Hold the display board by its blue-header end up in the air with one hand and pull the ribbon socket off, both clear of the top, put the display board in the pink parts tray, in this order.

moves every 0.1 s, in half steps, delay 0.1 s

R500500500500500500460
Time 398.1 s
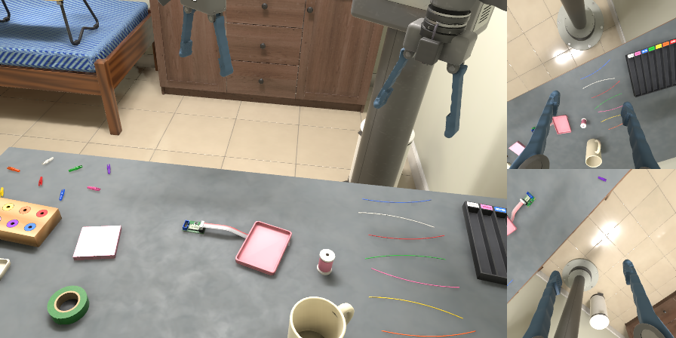C539 R476604470500600500426500567124e473551552 L578600411500600500574500433124e658548388

R501504484498498500460 L487504495501490504500
R501508457492492502460 L466510485504476507500
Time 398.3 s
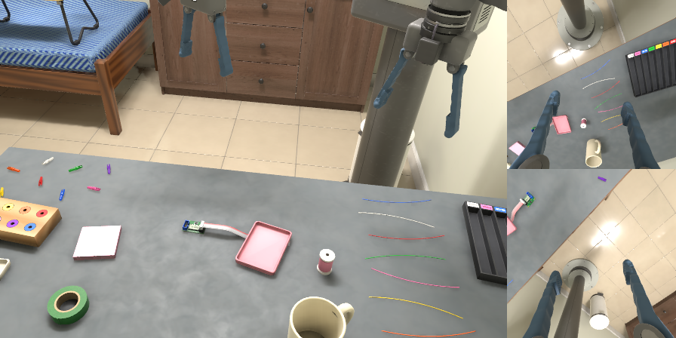C539 R476604470500600500426500567124e473551552 L578600411500600500574500433124e658548388

R504516421488486503500 L437520473509456514500
R504524393482482504460 L412528462512440518500
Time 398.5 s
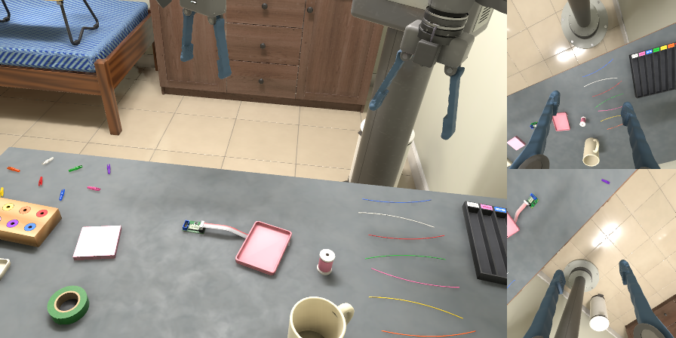C539 R476604466500600498424501565097e473552551 L575601410498600501579503439124e657548388

R504530376481480506466 L396534455517428523500
R504532368477478507500 L385538449520420524500
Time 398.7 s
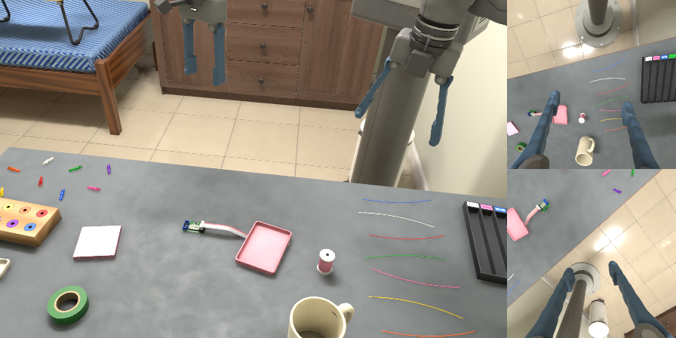C539 R477606457499600493421503561065e474554545 L567603406492600504589509455124e655550388

R504534366477476509500 L382544448525416523500e460552505
R503536364477476509500 L380546448527416523500
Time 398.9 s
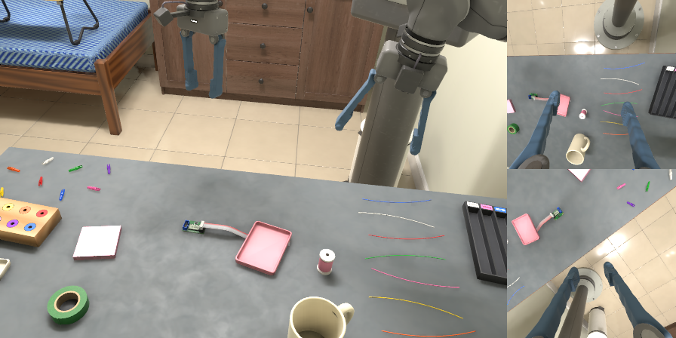C539 R477609446498599487417506555051e476558538 L558607402484598507596517478124e651553388

R504538366477478509500 L382550448531416522500
R504542366476478511500 L382554448533418521500
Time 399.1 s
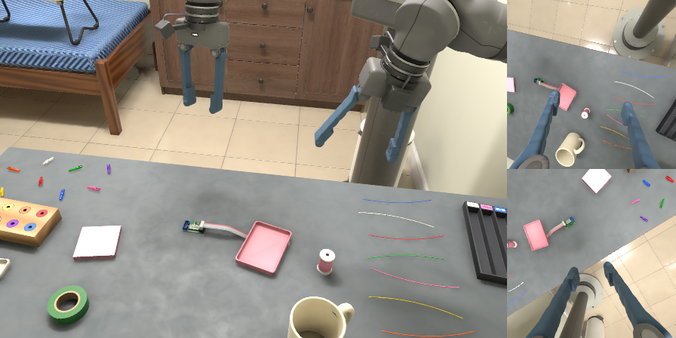C539 R477612434497598482413507549051e479562530 L548611397477597511597523504124e647557389

R504546368476478511500 L387560449537418521500
R502550369476478513500 L389566450541420520500
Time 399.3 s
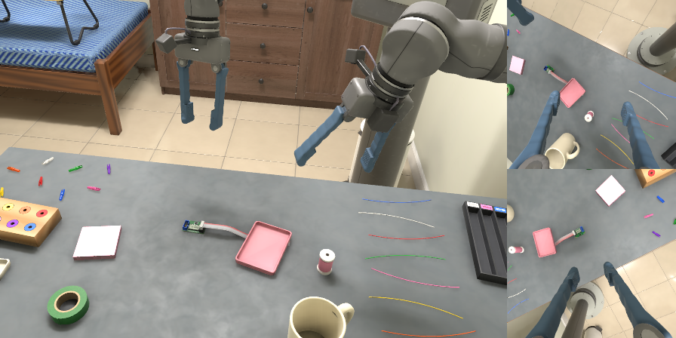C539 R478616423496597475410508543051e482566523 L538615393468594514592527529124e643562390

R503554371476478513500 L394574453545422517500
R504560374474478514500 L400580456546424515500
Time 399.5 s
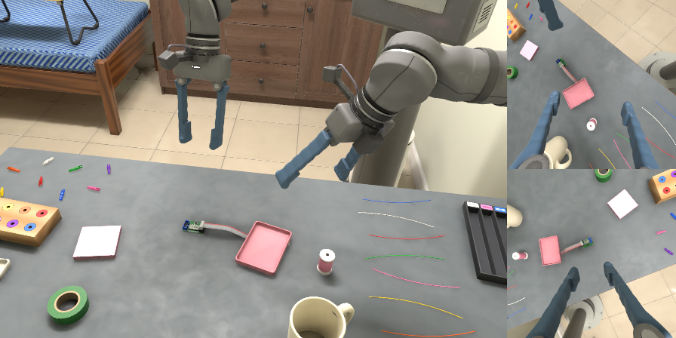C539 R478620412495595469407507536051e487569516 L528621389460590518581526553124e638566391

R503568381477478515500 L414584463548430512500
R503574389477480515500 L430584470543438511500
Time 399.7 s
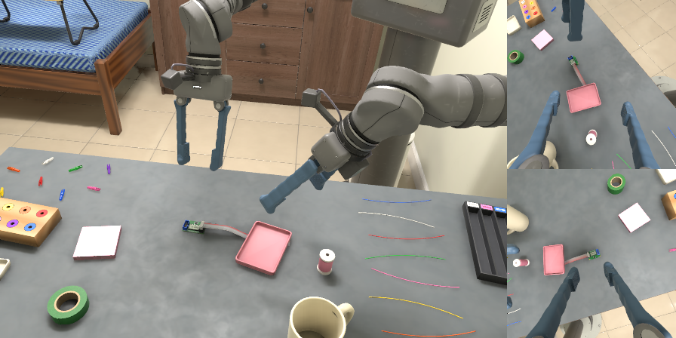C539 R479625401495593463405507529051e492572509 L520628385453586521566519572124e633571394

R503580407479482515500 L450578478539448510500
R500580426481484514500 L466568485530458508500
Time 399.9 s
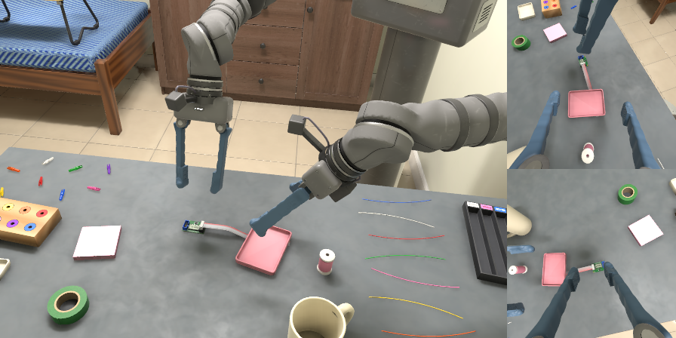C539 R479632392494590457403504523051e498574503 L514635383447582523552510585124e628576396

R498576451484488512500 L479558490522472506500
R500568469 L487554495511484504500
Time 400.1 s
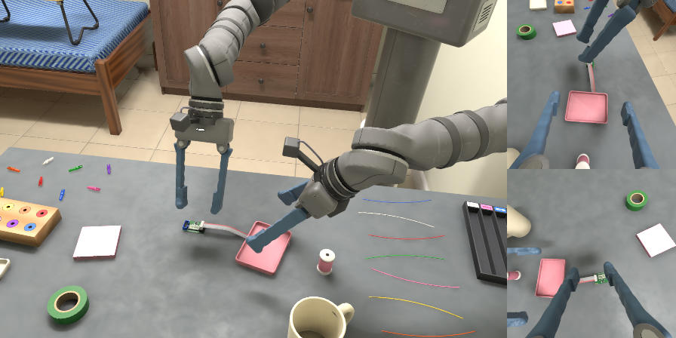C539 R480639386493588452402502518051e503577499 L512641382443578524541502591124e626580399

R499550486 L491542498
R499528494 L496526501
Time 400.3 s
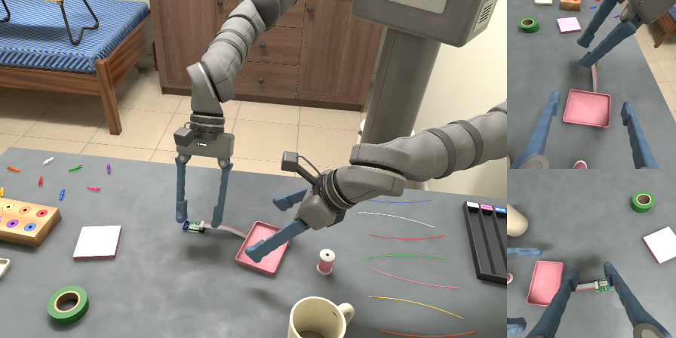C539 R479645383492586450401501516051e507579496 L511645381441577524538500593124e624583400

L500510498
hold
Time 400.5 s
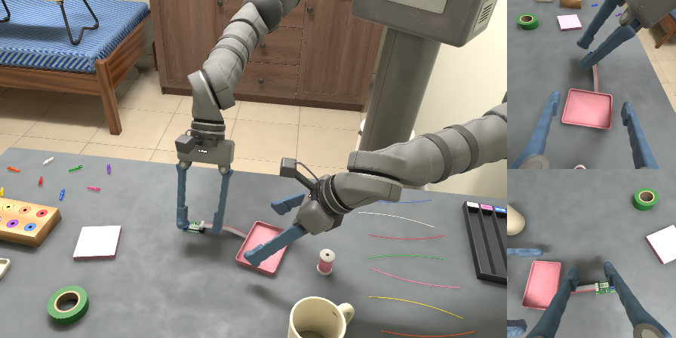C539 R480647383492586449401501516051e508580495 L510647381441577524537500593124e624584401

hold
R498504500 L500504500
R494520501498500502500 L494518501
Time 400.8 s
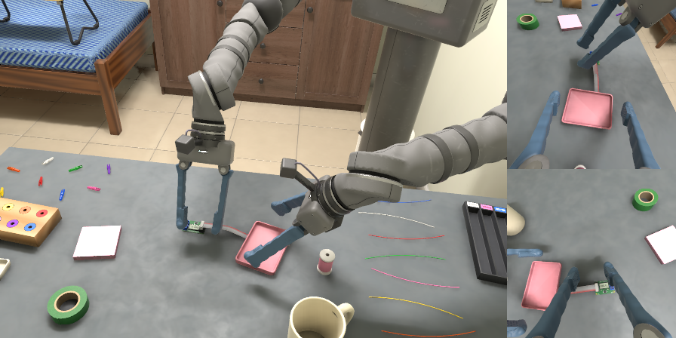C539 R479647383492586449401500516051e508580495 L510647381440577524537500593124e624585401

R490536502 L488534503
R490544502496502501500 L488542503
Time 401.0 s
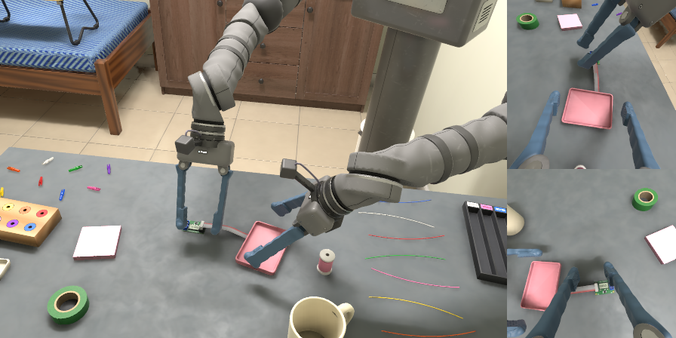C539 R479647383492586449401500516051e509581495 L510648381440577524537500593124e623585401

R494538501 L492536502500502502500
R498526500 L498522498
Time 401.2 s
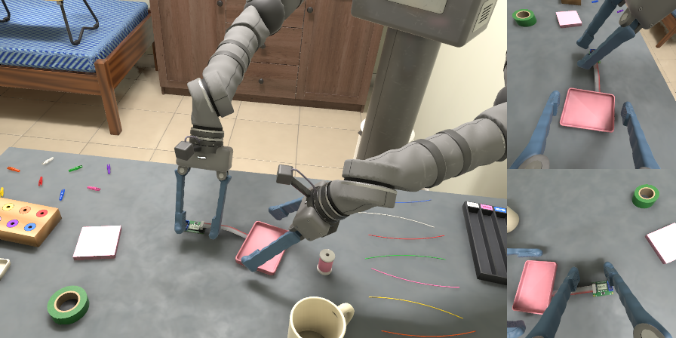C539 R478652383491585448401500517051e510583495 L509653381441577524537500593124e620587404

hold
hold
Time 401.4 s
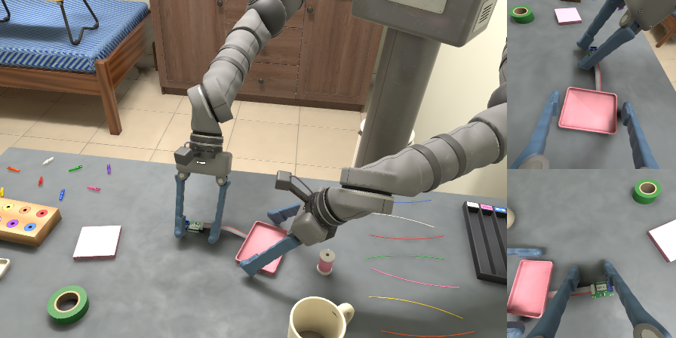C539 R478654383491585448401500517051e511583495 L509654381440576525538500592124e620588404

L500502500500500500480
hold
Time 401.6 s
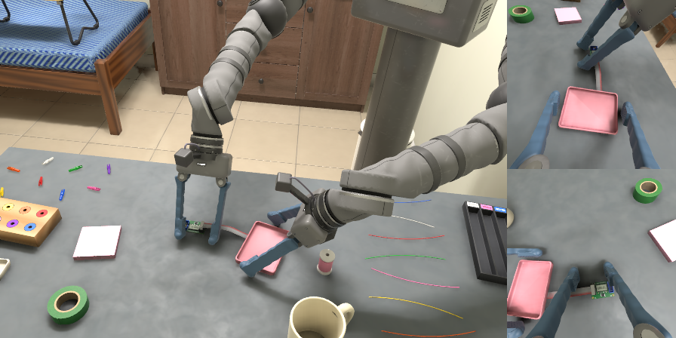C539 R478655383491585448401500517051e511583495 L509654381440576524538500592124e619588404

hold
hold
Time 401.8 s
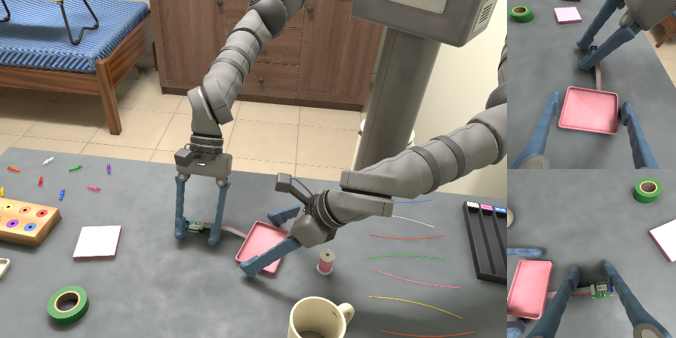C539 R478655383491585448401500517051e511583495 L509655381440576525538500592117e619588405

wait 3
L500498500500500500490
hold
hold
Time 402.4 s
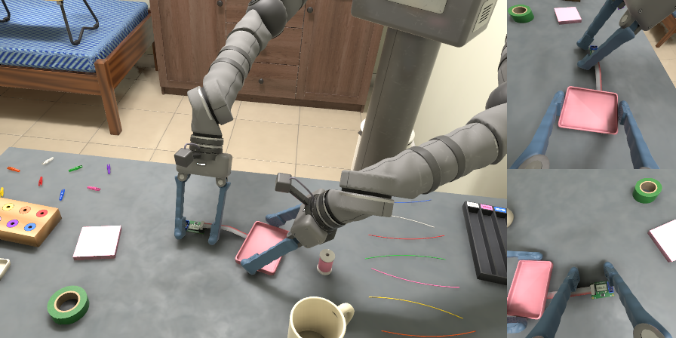C539 R478655383491585448402500517051e511583495 L509655381440576525538500592109e619588404

L500500500
hold
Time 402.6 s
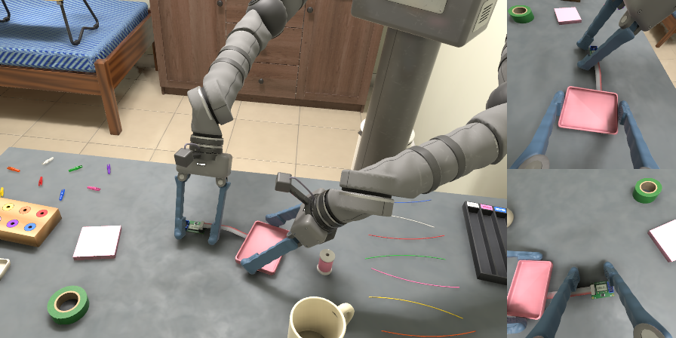C539 R478655383491585448402500517051e511583495 L509654381440576525538500592109e619588404

hold
hold
R500500502 L500484500
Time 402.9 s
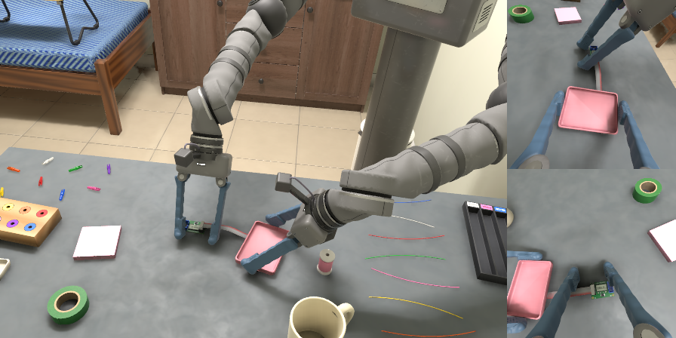C539 R478655383491585448402500517051e511583495 L509655381440576525538500592109e619588404

R502498508 L500472500500500498500
R503500524500504500500 L500472500
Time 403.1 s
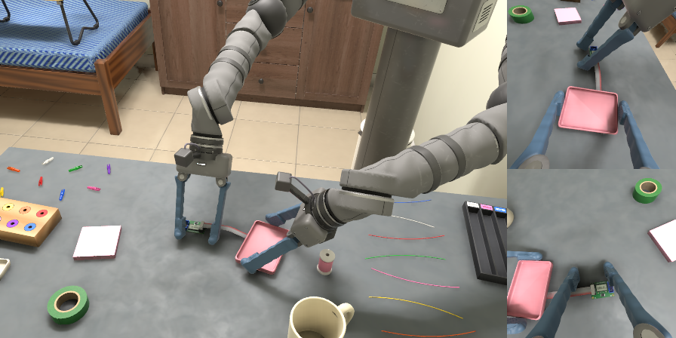C539 R478655383491585448402500517051e511583495 L509653381440576525538500592109e620588404

R507500543500510500500 L500484500
R512502565502516500500
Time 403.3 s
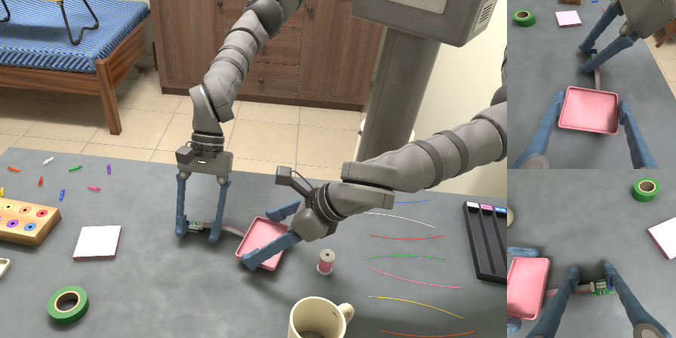C539 R478654385490585448402500518051e509584497 L509651381441577524538500593109e620586403

R517500578502520500500e437532595
R520500586500520500500
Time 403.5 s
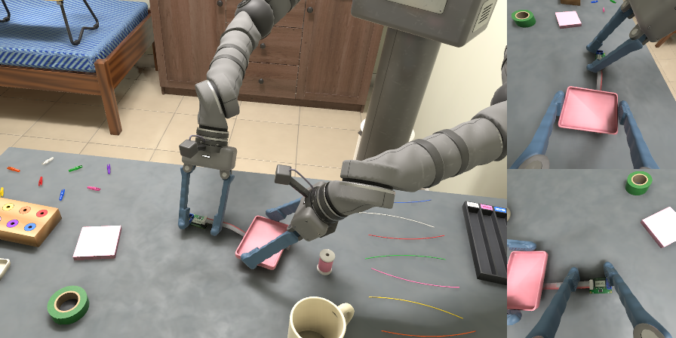C539 R479654391487585449403499523051e504588504 L509651381441577524538500592109e620586403

R521500588500522498500
R522502583500520498500
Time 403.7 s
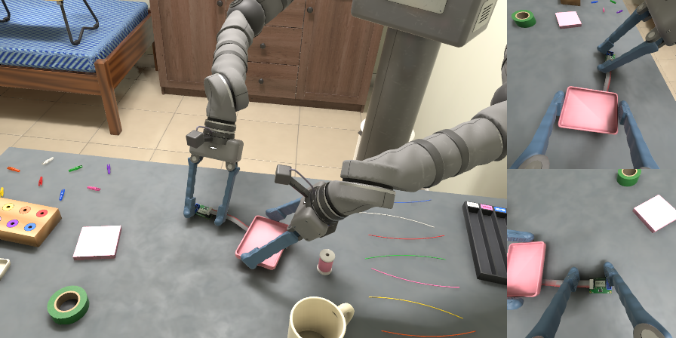C539 R481654398484585450404499530051e499590512 L509651381441577524538500592109e620586403

R523502577500520498500
R520502565500516500500
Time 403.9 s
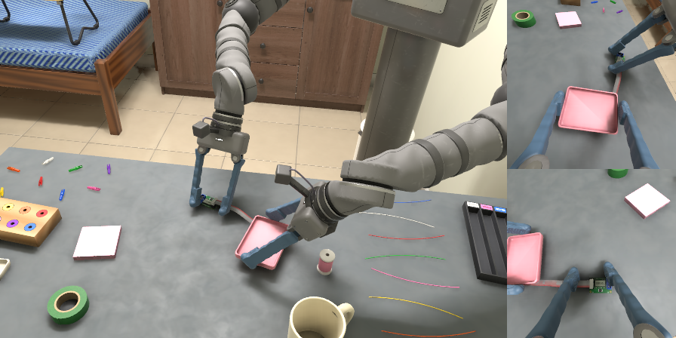C539 R483654406481585450407500536051e495593520 L509651381441577524538500592109e620586403

R515502552502514500500
R509500531
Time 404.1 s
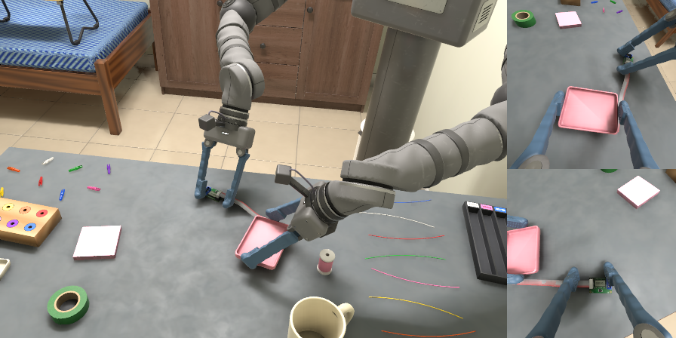C539 R484654411478584451408500540051e493594525 L509651381441577524538500592109e620586403

hold
R501500504
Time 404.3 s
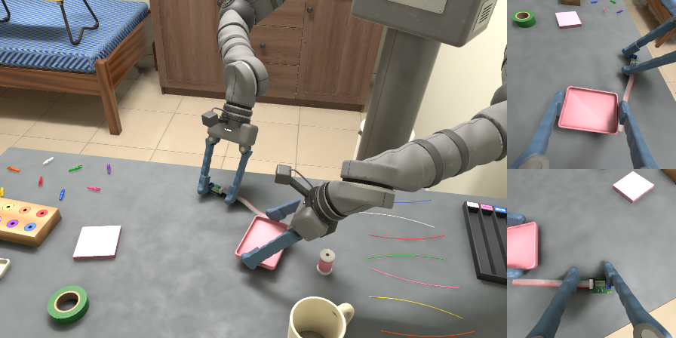C539 R485654414477585452409500542051e492595528 L509651381441577524538500592109e620586403

hold
R500500500500500500500
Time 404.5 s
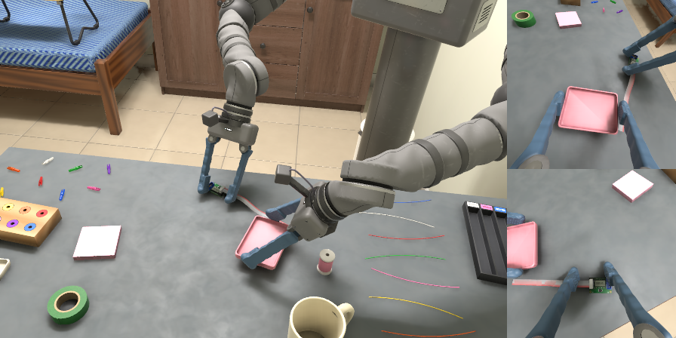C539 R485654414477585452409500543051e492595528 L509651381441577524538500592109e620586403

hold
R500496500
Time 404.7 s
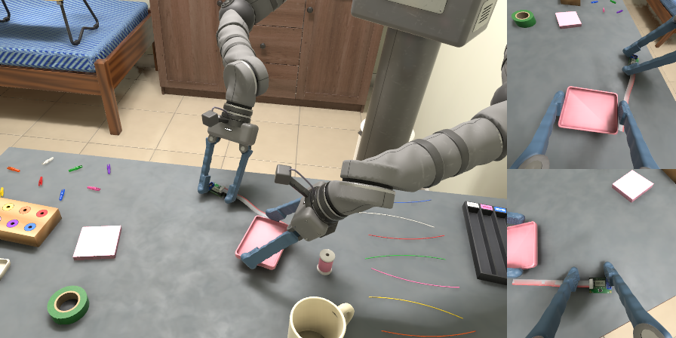C539 R485654414477585452409500543051e492595528 L509651381441577524538500592109e620586403

R497486497502498500500 L500504500
R494472493505492503485 L500508500
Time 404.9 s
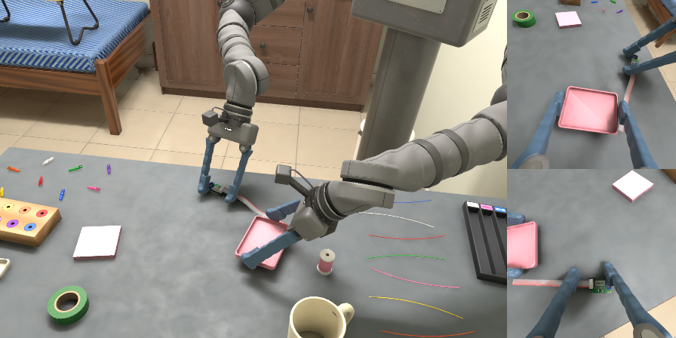C539 R485654414477585452409500543051e492595528 L509651381441577524538500592109e620586403

R493464497516476507500 L500514500
R495466507529458510500 L500516500
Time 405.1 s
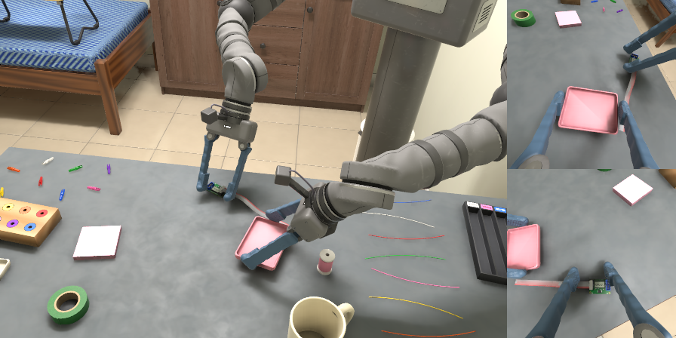C539 R485652413478585453408498540050e492594528 L509651381441577524538500592109e620586403

R496472517542436514500 L500516500500498500500
R497482523552418513500 L502514500
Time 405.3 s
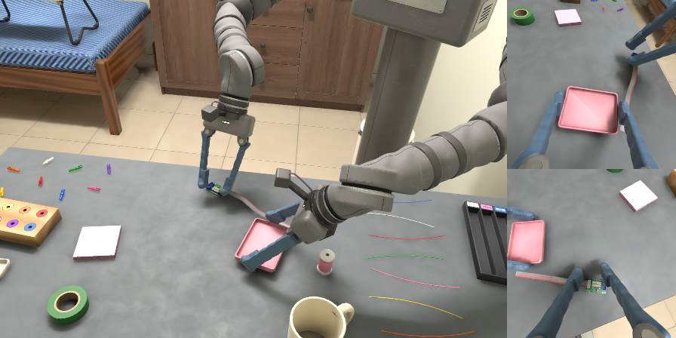C539 R484649414481589458404492527036e491591526 L508653381441577525538500592109e619587404

R498490527555404511500 L502510500
R498498527557396506500 L502508500500500500512
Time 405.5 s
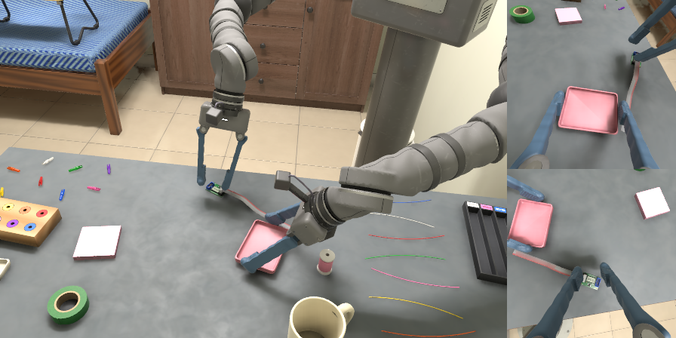C539 R484647416486594468401485501036e490586522 L509654381441577524537500593109e619587404

R496504528553392499500
R495510526548394494500
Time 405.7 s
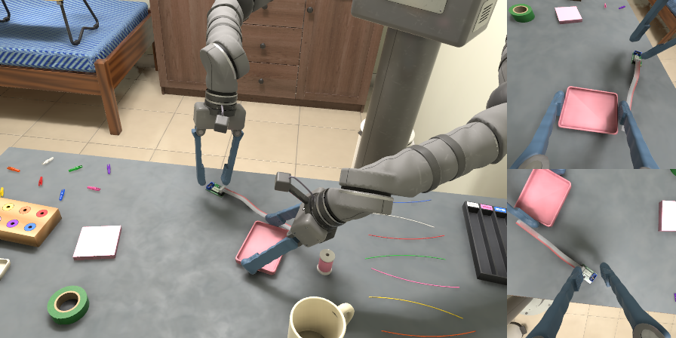C539 R483647419492598480406486469036e491582516 L509654381441577524537500593109e620588404

R494516522541404489500
R496522517532418487500
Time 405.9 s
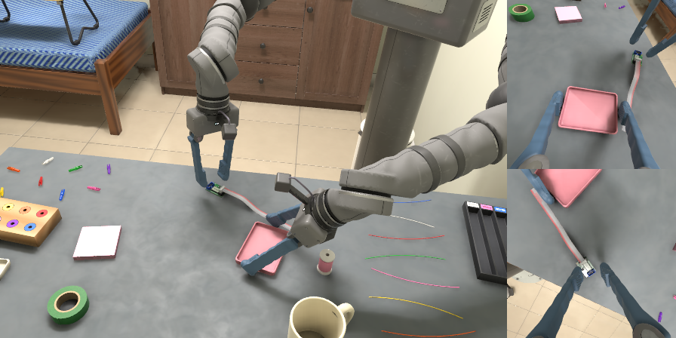C539 R483648421499600493420495440036e494579510 L509655381441577524537500593121e619588404

R496530511522442489500
R498534509513464493500
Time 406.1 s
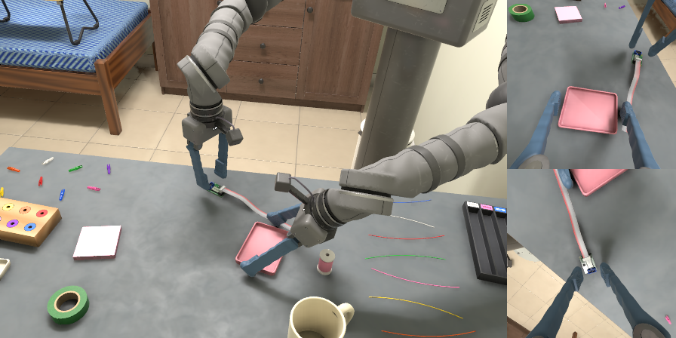C539 R482650422504600503437504423036e499577503 L509655381441577524537500593121e619588404

R497536505508484498500
R498532502502494502464
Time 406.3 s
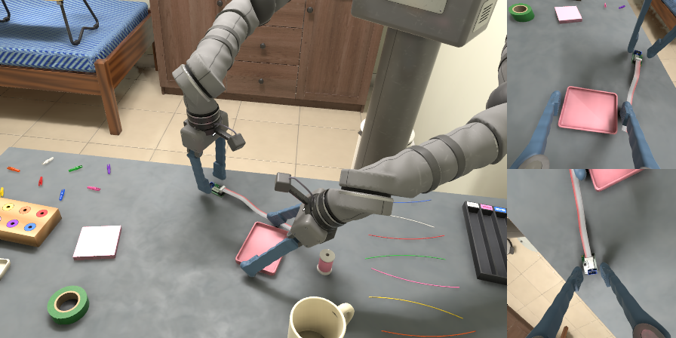C539 R482653423506600507445509417036e504576498 L509655381441577524537500593121e619588404

R500522500
hold
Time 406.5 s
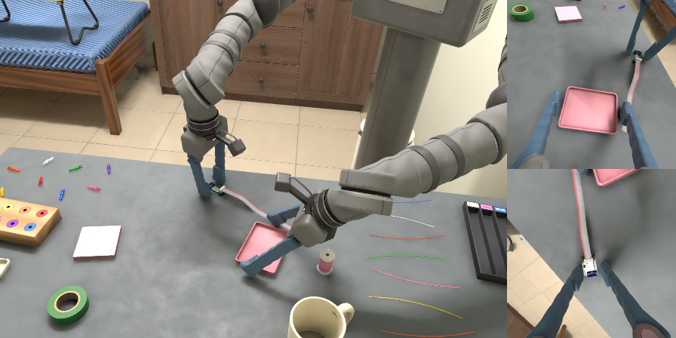C539 R482656423505600508446509416036e506577496 L509655381441577524538500593121e619588404

hold
hold
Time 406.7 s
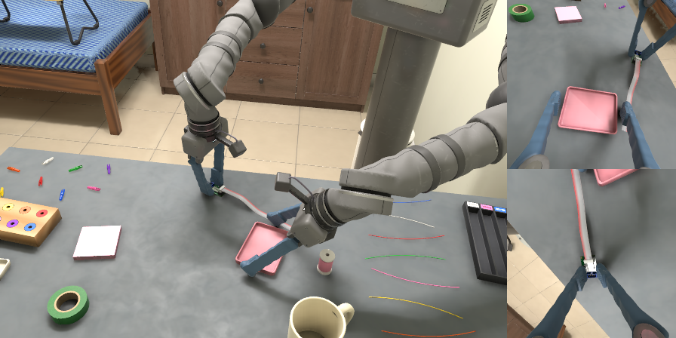C539 R482656423505600507446509416019e506577496 L509655381441577524538500593121e619588404

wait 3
R500488500499500496500 L500476500
R502472498496500493500 L498448502500500500460
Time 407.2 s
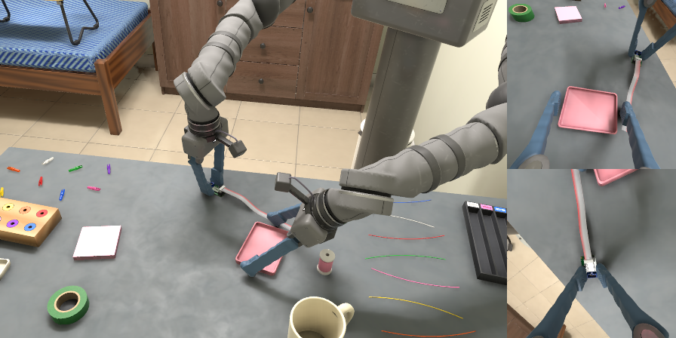C539 R482656423505600507446509416019e506577496 L509655381441577524538500593121e619588404

R503458497490500484500 L498412502500502500460
R507450496487500476500 L497392507500506500460
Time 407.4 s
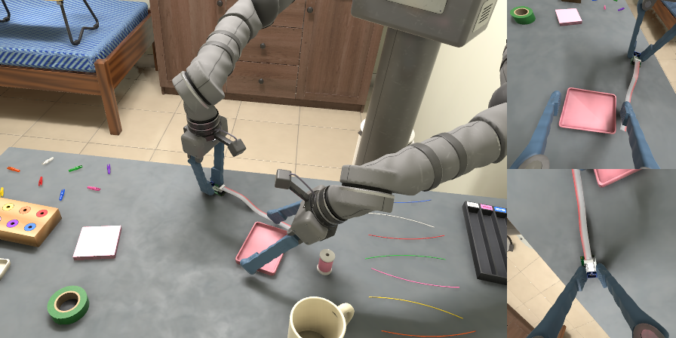C539 R482655423506600507446509416019e506577496 L509651381440577524537500593121e621586403

R512450497483500471500 L495378513500508500500
R513448495481498467500 L493376526502512500500
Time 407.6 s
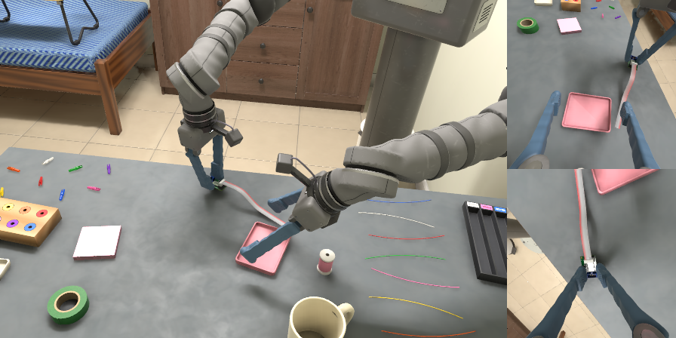C539 R483651423512599503447509416019e503576499 L509643381441577524538500592121e622583401

R517450494481498467500 L487380546502512500460e500442480
R519450494481498467500 L481390563502514500460e493446485
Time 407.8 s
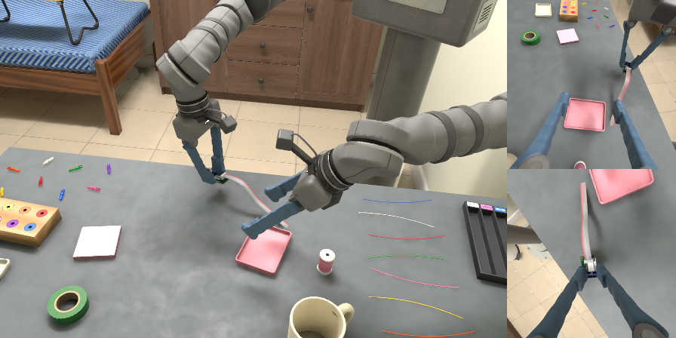C539 R484646422521598498448510415019e500576501 L508632383441577526541500591081e623578399

R523452493481500467500 L471410584500512500460e486456493
R525452493481500467500 L466432599500512500460e480468500
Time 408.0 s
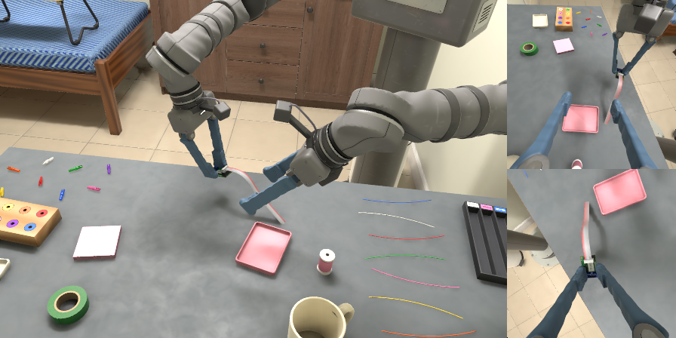C539 R486642422530595493449510414019e498576503 L507622388442577528544500590081e623573397

R529454492481500467500 L462456608500512500463
R529456492481498467500 L462476608502512500500
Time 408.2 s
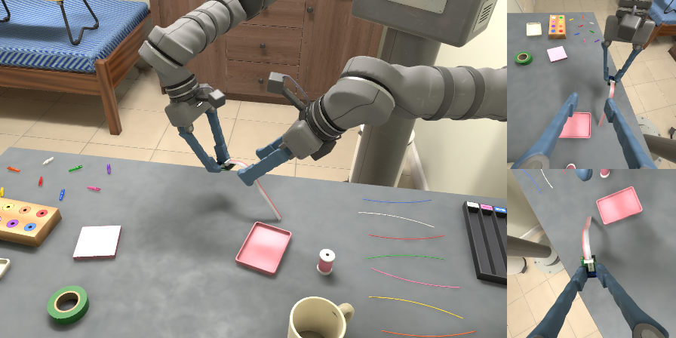C539 R488637421541590486450509414019e496576506 L503614398444577530548501588033e620569397

R531462491481498469500 L466496599502510500500
R527468492484500475500 L467512585502508500500
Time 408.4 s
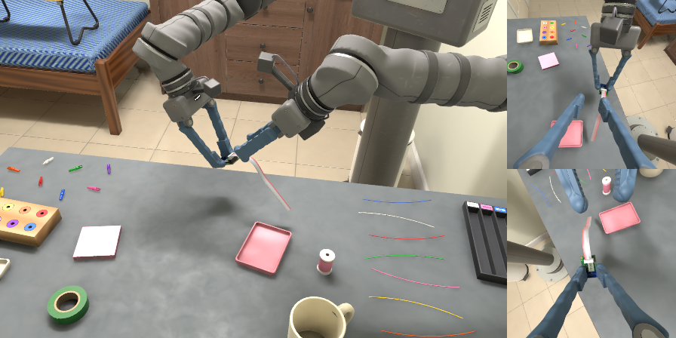C539 R490634420547586483451509413019e496577507 L500613405444577532550500587030e619569398

R520480496490500484500 L475524563
R510490498494500491500 L479528543
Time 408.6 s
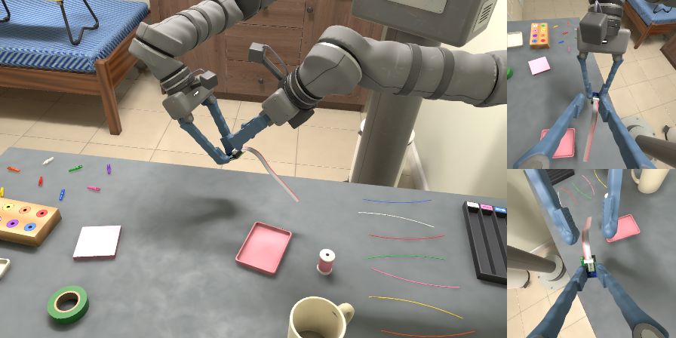C539 R493630419556580478453509412019e495578509 L497614414446577534552500585030e615570400

L489522523
hold
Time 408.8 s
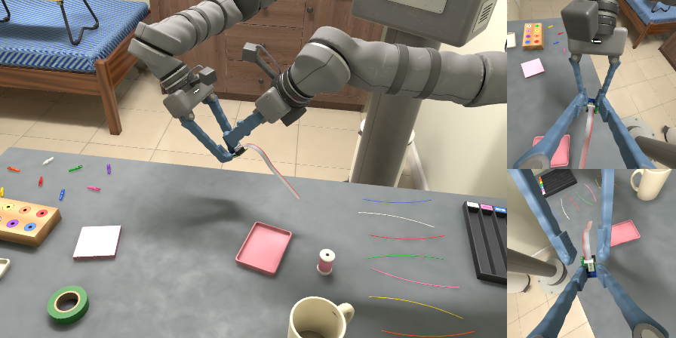C539 R494630419557579477453509412019e495578509 L495616417446577534553500585030e614571400

hold
L500500500
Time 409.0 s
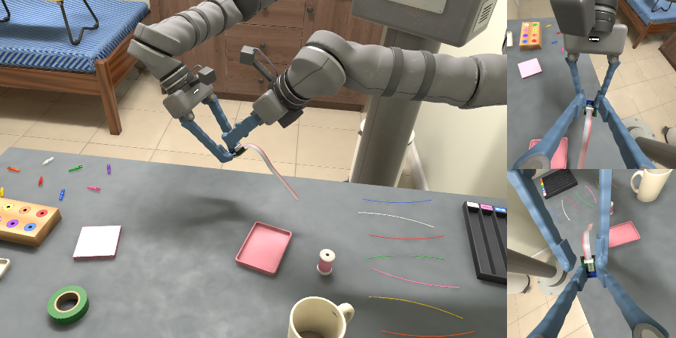C539 R494630419558578476453508412019e495578509 L495617419446577534553500585030e613572401

hold
L500502500
L498514500
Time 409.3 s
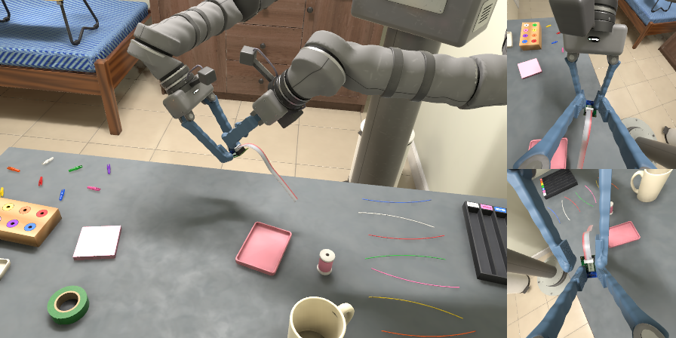C539 R494630419558578476453508412019e495578509 L495617419446577534553500585030e614572401

L498526500500502498500
L498530500
